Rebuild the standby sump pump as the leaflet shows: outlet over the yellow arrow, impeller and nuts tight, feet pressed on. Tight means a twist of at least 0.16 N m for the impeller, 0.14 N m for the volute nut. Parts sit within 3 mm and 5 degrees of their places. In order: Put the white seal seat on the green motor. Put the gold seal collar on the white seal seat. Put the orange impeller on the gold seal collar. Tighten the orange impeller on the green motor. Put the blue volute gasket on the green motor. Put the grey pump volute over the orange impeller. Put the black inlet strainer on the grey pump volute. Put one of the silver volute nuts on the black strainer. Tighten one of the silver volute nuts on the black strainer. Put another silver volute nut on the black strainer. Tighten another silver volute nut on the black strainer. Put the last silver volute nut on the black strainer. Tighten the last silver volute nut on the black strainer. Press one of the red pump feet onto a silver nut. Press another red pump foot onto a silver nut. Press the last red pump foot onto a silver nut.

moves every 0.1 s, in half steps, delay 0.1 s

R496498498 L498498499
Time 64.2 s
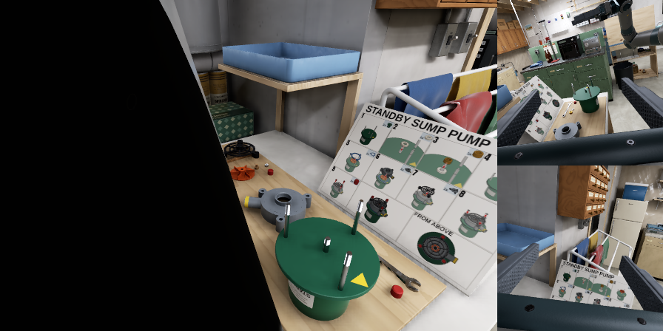C530 R524490325561507579579503438128e501544214 L432522423569507428428513432128e352592451

B501496498
B502486493
L499498497 B504472487
B506458481
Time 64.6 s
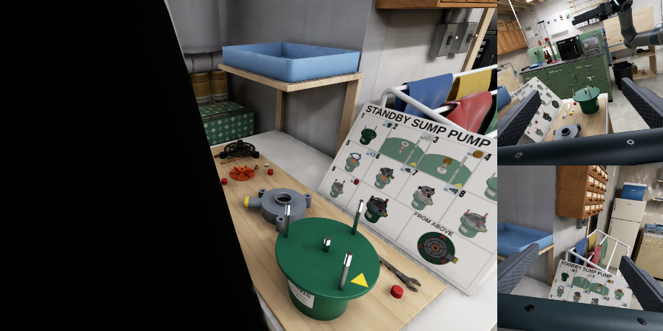C530 R526489320563507577577503437128e503544208 L437522420568506427427513433128e359592448

B508446475
R506502492 B509439471
B510436470
B509437471
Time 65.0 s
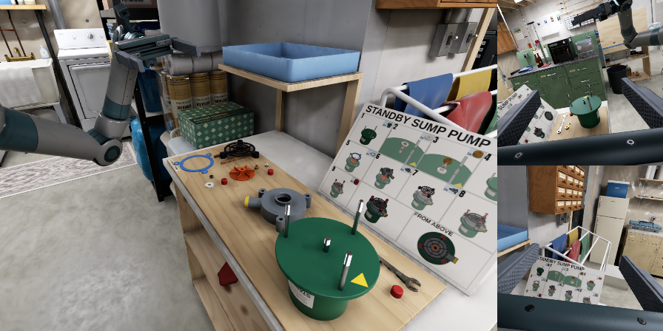C530 R547490290569507572572503431128e513544182 L465522396562507422422513439128e388592432

B508442472
B507450476
B506461481
B504474488
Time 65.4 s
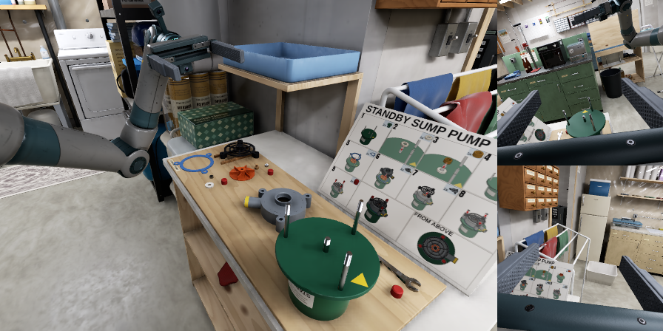C530 R561490263573507568568504426128e520543158 L487522374557507418418513444128e412592416

B502488494
hold
hold
hold
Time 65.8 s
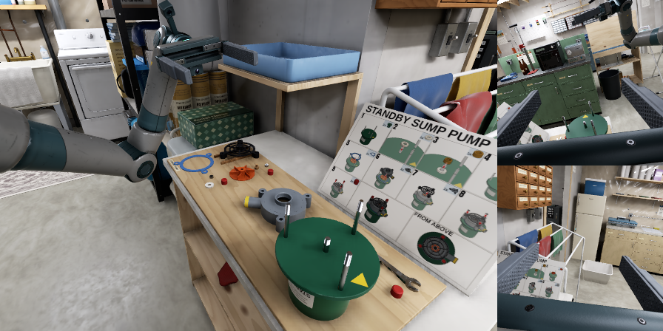C530 R562490260574507567567503426128e521543154 L489522373556507417417513445128e415592413

hold
hold
hold
hold
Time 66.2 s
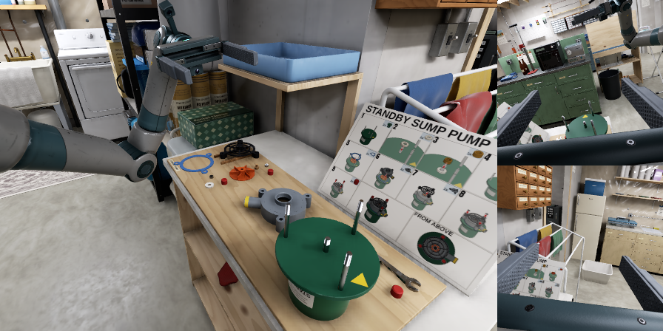C530 R563490259574507567567503426128e521544154 L490522372556507417417513445128e416592413

hold
L496518513503492503460
L496540528507482506460
L496572551511464511460
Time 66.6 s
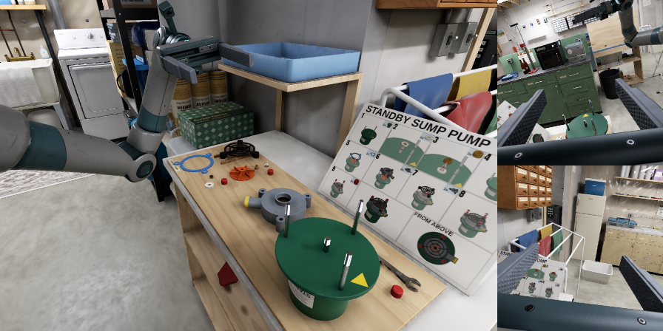C530 R562490260574507567567503426128e521544154 L490524374559509420419512442088e413593414

L495594569516450519460
L495610584518436526476e379530502
L496618590519428530500e380524500
L497622595517420536500e387520496
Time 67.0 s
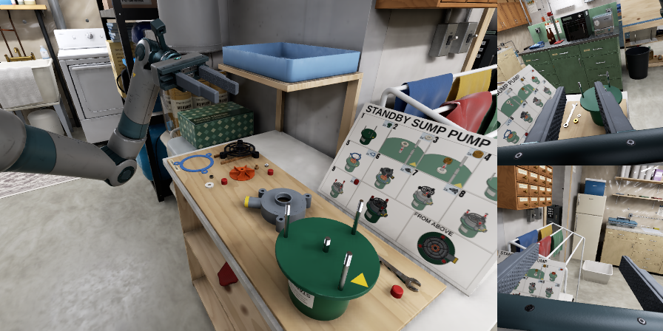C530 R562490260574507567567503426128e521544154 L489541386579524443440510421046e394598414

L494624596514416539500e402512495
L488622594509412542500e426506496
L483624593505410543500e455506496
L475624591498408545500e483508495
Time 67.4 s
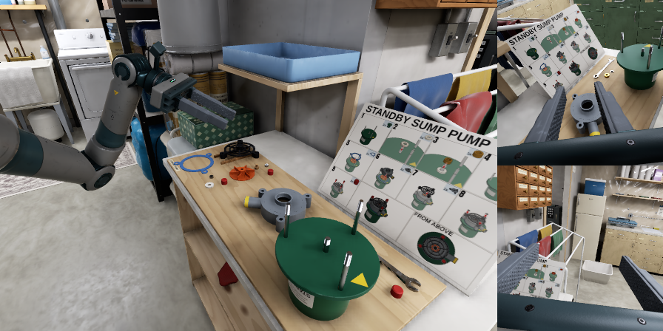C530 R562490260574507567567503426128e521544154 L488562401588546487482506402046e380600413

L466624586494408544500e508510492
L455624579488410542500e509502498
L448624569485412539500e496484513
L438624560482418536500e477464529
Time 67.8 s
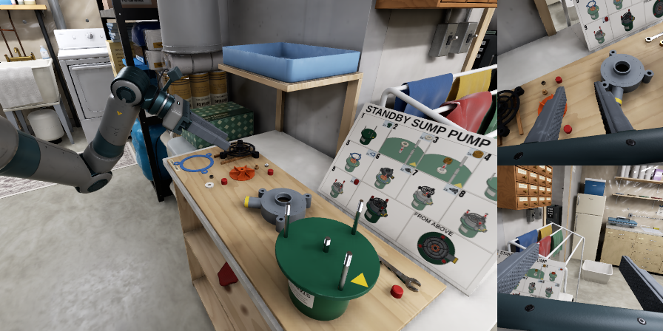C530 R562490260574507567567503426128e521544154 L483583415570566525532502405046e380601413

L430622549479422531500e467452536
L427616538478432525500e457448536
L430608526480442519500e451448534
L446588516486462513500e453452526
